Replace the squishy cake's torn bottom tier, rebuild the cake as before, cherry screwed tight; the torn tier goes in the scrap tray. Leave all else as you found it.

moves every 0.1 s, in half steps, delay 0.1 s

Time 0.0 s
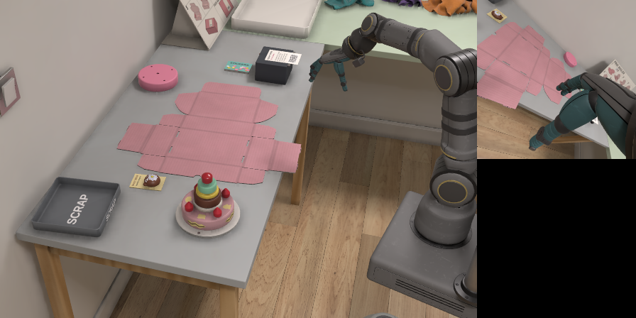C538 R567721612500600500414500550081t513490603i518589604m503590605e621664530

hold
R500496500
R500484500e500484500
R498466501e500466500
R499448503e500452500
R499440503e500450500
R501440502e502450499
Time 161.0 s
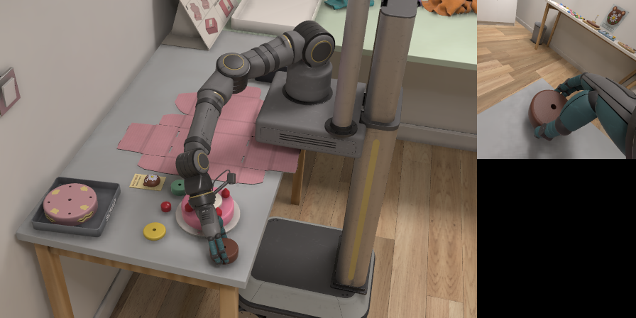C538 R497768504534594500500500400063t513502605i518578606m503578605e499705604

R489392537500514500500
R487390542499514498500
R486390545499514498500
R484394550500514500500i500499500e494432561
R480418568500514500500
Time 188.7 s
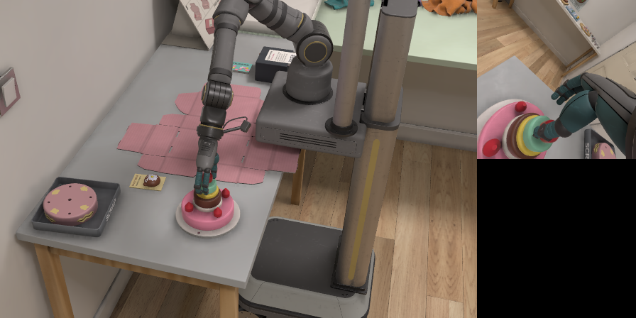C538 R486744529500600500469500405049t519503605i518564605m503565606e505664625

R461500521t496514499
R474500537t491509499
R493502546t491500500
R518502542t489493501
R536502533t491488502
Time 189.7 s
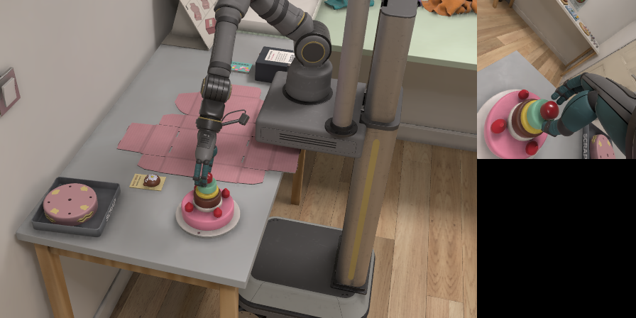C538 R486744538500600500469500405041t508511604i518564605m503565606e508659631

Rt504503500
Rt502503500
R500498500
R496500495
R494502487
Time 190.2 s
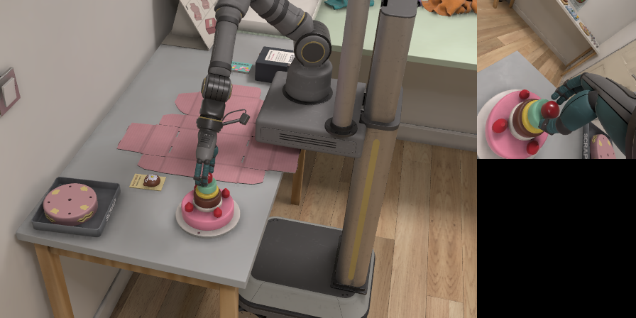C538 R486744538500600500469500405038t513514605i518564605m503565606e508660631

R502502477
R512500470
R508498463
R499498461t501505500
R478498468t500508499
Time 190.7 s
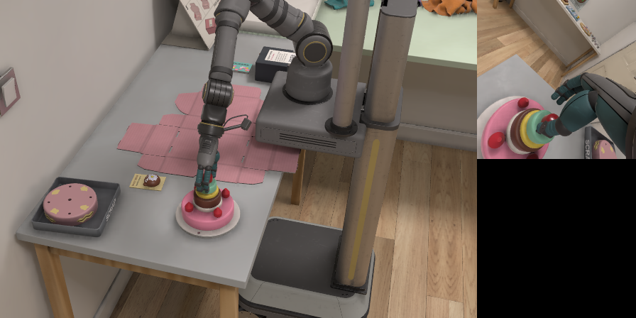C538 R487745531500600500469500405045t515507605i518564605m503565606e507662625

R463498483t497510499
R456498506t495508499
R461498526t493504499
R478500542t493499500
R499500543t494495501e500492536
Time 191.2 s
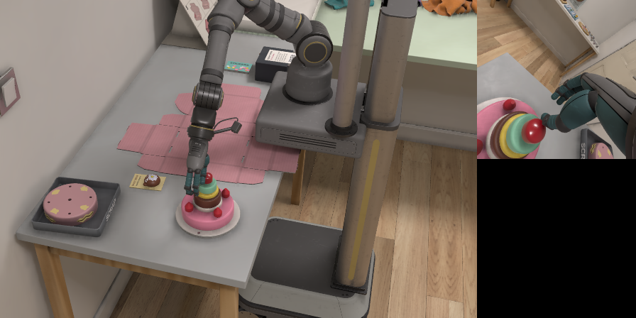C538 R480744531500600500468500405030t512523603i518564605m503565606e504665627

R521500534t496492501e510484524
R535500521t499492501e516478510
R539500499t502492501
R535500481t506493501
R519500466t508497501
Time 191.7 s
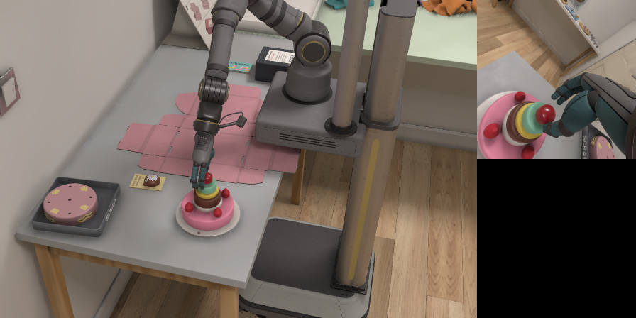C538 R486744535500600500469500405044t504508604i518564605m503565606e507661628

R500500460t510503501
R478500464t508509501
R460500473t504513500
R445500498t499515500
R440500523t496512499
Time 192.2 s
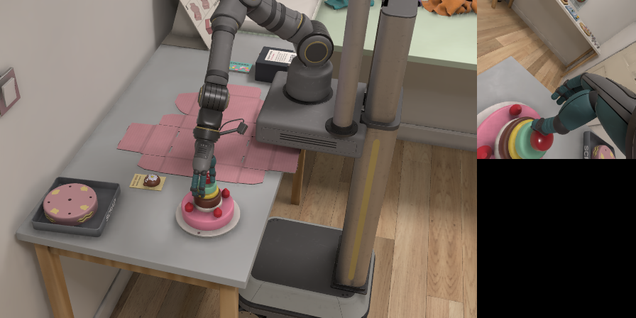C538 R482744528500600501469501405038t522514604i518564605m503565606e504666624

R463500552t494506499
R498498563t494501500
R538496550t495497500
R559494529t497495500
R550496511t499496500
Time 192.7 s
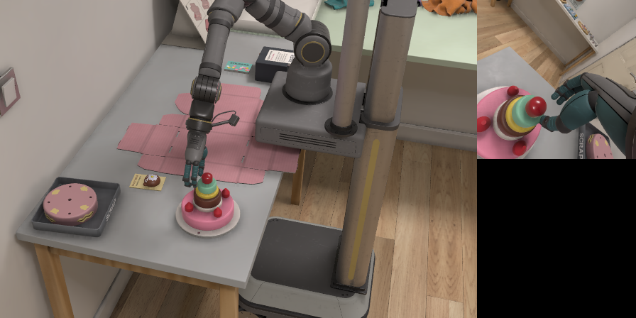C538 R483744538500600500469500405035t513517604i518564605m503565606e506661631

Rt500502500i500498500m500496499
Rt500509500i500492500m500491499
R501500502t500511500i500488500m500488499
Rt500502500i500499500m500499500
R501502502t500506499i500497499m501500500
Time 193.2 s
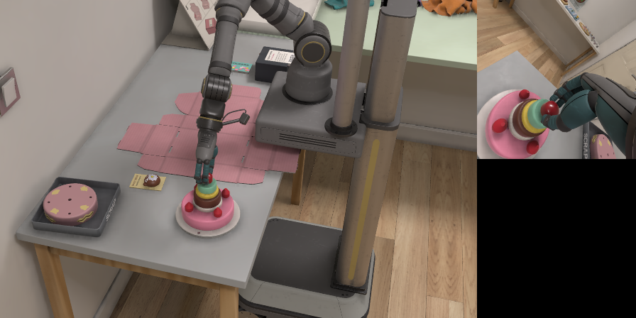C538 R486744538500600500469500405023t513521604i518557606m503556605e508659631

Rt501513496i500494498m501499499
Rt502517495i500490497m500496498
hold
Rt502517495i499490497m500494498
hold
R498500501500506500500
R500504500502536499500m500495499e548464457
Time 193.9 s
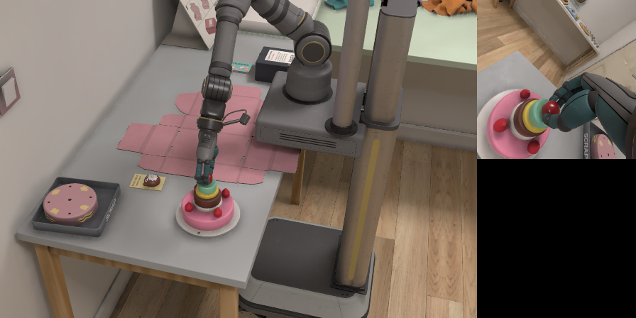C538 R486744538500600500469500405020t513523604i518556605m503556604e509659630

R500504500502572499500
R500500500500602500500e603444410
R497496499498614501500
R496496500497620504500
R494496501499620503500
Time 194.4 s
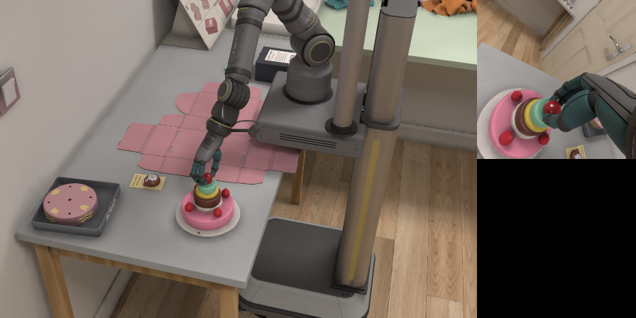C538 R486745538501600501420502441020t512524604i517556605m503557605e525651614

R494496501499620503500
R495498503501620502500
R495498504501600502500
R498498505501572502500
R498498505501550502500
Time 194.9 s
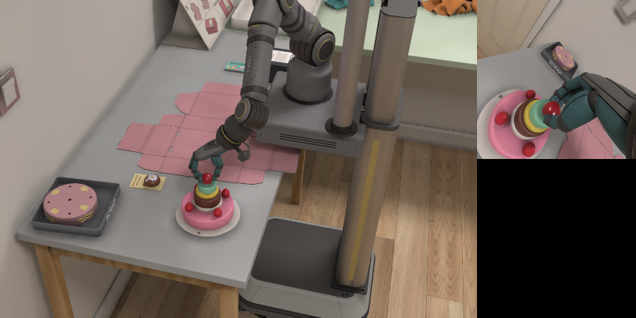C538 R486745538501600500402501522020t511523604i518556605m503557605e525658601

R497498504501542502500
R497498504500540500500
R497498504500538500500
R499498503500528500500
hold
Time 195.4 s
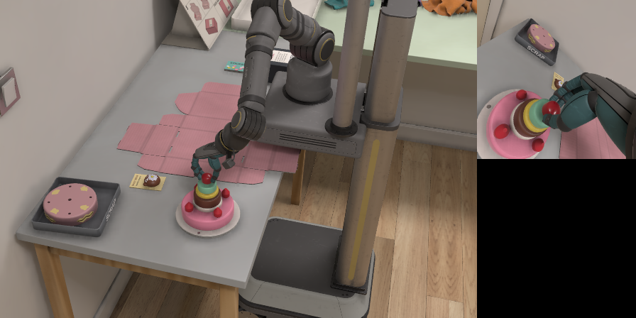C538 R486745538500600500414500552020t512523604i518556605m503556605e524664596

hold
Rt504517494
hold
Rt503515496i499492498m501496499
R497496504t501506499i500496499m500498499
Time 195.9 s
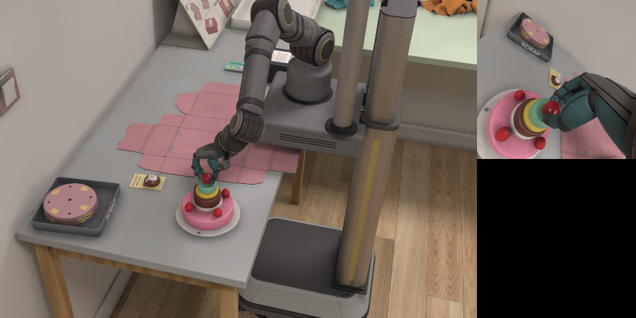C538 R486745538500600500416500555020t513524604i518556605m503556605e524664595

Rt499499500i500499500m500501500
R500494504t499499500i500501500
R503494505500498500500t499499500i500502500m500502500
R504496507500464500500t500498500i500503500m500503500e500474527
R501498506500418500500t500495500i500505500m500505500e504452554
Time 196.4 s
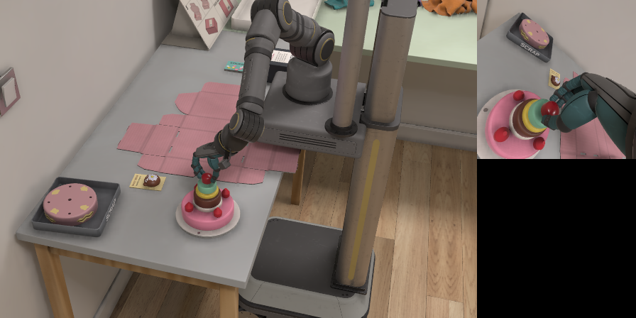C538 R486744538500600500416500554025t512521604i518558605m503558605e524662597

R500498504498382501500t500494500i500506500m500505500
R499498503500368500500i500504500
R501498502500366500500i500501500
R501498502500366500500
R502498504499374498500m501500500
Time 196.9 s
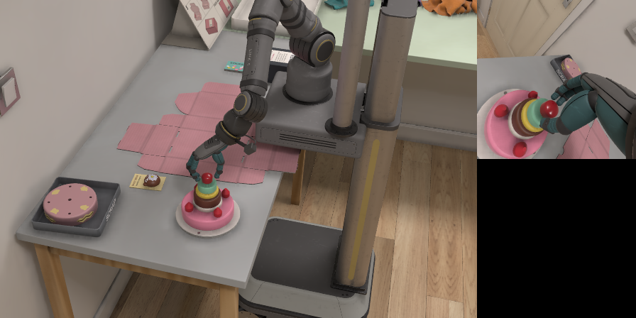C538 R486744539500600501406500467036t512515604i518564605m503563605e526650613

R500500504499384498500t501500500e451504568
R498502501499392498500
R497500499499394498500
R495496498497394499500
R494490501496388497500
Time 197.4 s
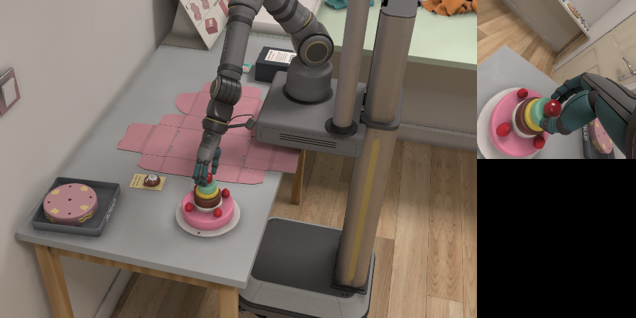C538 R487745539499600502466502406036t513515604i518563605m504563605e507661631

R494490501496378497500
R495494503498370496500
R499498503499366498500t500501500m500499500
R502502504499396498500t500506500i500494500m500494500e485584436
R504502503499442498500t500511500i500489500m500489500
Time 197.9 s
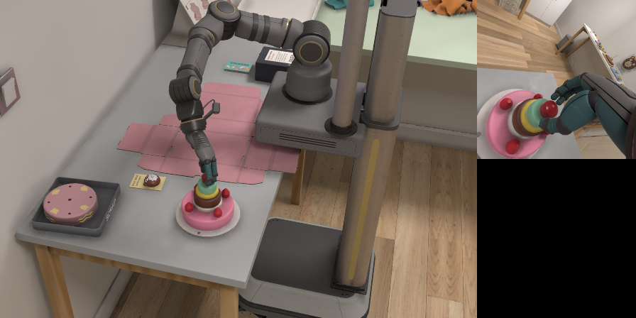C538 R486744539500600500557501418035t513516604i518563605m504563605e492693631

R502504504500480500500t500504500i500498500m500499500
Rt501510498i500495499m500498499
Rt501516495i499492497m500498498
Rt502517495i499490497m500495498
R500500500t501517495i499489497m500495499
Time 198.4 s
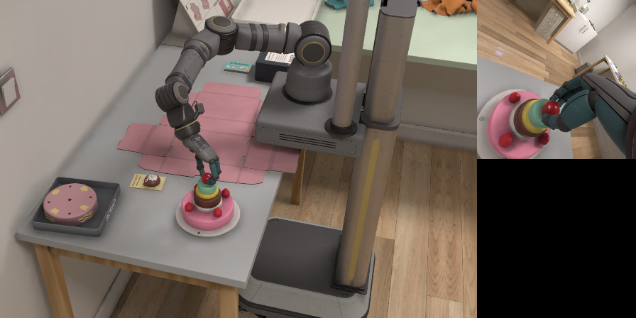C538 R486745539500600500569500428021t513523604i517557605m504557604e492695629

Ri500489497m500495499
hold
R500500500500502500500
R500500500500524500500t501517495
R500500500500556500500
R500498500498582501500
R500500500498592501500
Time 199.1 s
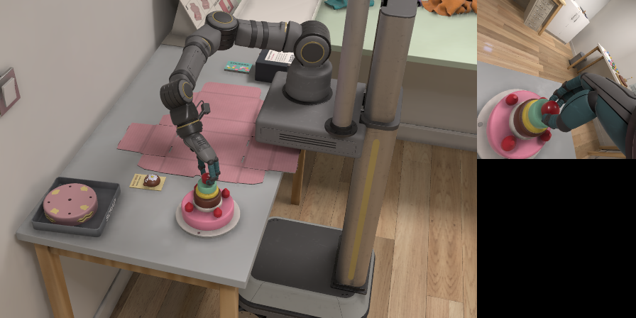C538 R486744539500600501548501412021t513522604i518556605m504556605e492690635

R500500500498594501500e530404530
R500500500499594498500
R500500500500594500500
R500502500500594500500
R500502500500594500500
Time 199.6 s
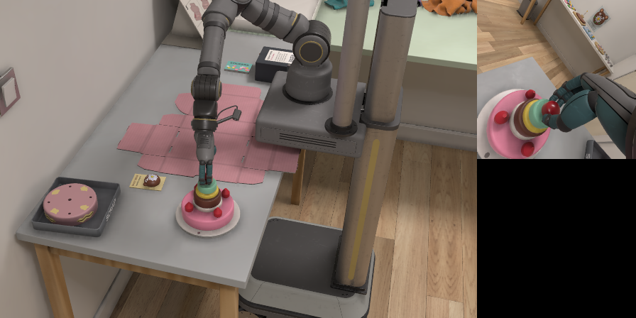C538 R486745538500600501478501403021t512523604i518556605m504556605e504663633

R498500501497594499500
R497496499497596499500e606442413
R496496500498596501500
R496496500498582501500
R496498502499560503500t504517495m500495498
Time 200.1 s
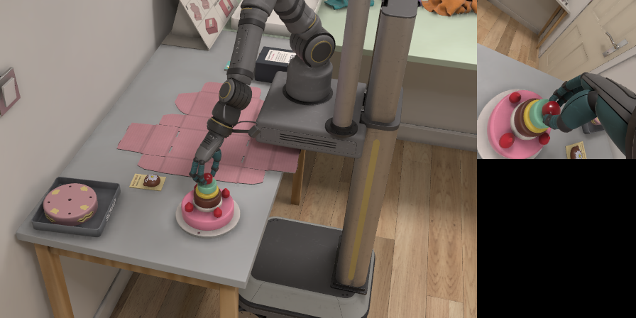C538 R486745538501600500420501441021t511523604i518555605m504557605e525650615

R496498502500540500500
R496498502500534500500
R497498504500532500500t507517495m500494498
R497500504500532500500
R499498503500492500500
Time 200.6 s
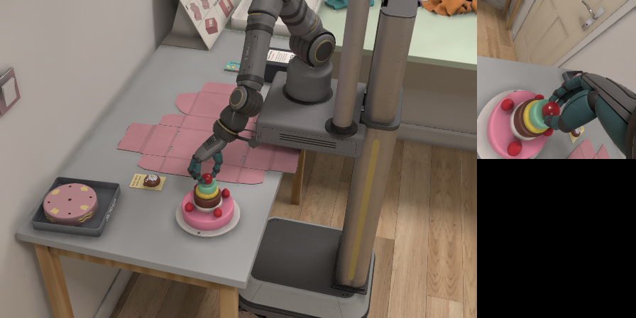C538 R486744538500600500406500465020t508523604i519554604m503557605e527651611

Rt509517495i498492498
hold
hold
hold
R499498503499488498500t505511497i499495498m500497499
R499496503500476500500t501502500i500499500m500499500
